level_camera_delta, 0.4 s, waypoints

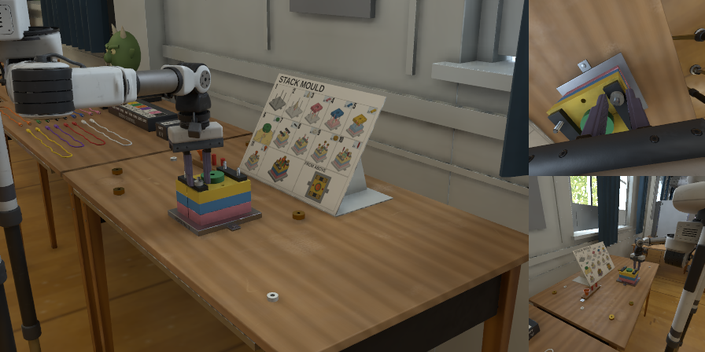R -155 450 1259, 1 100 -2, -94 0 -34, 27. Base. Camera 564, -1 33 94, 100 2 0

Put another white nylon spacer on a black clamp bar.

R500485500501500501499 B500500500
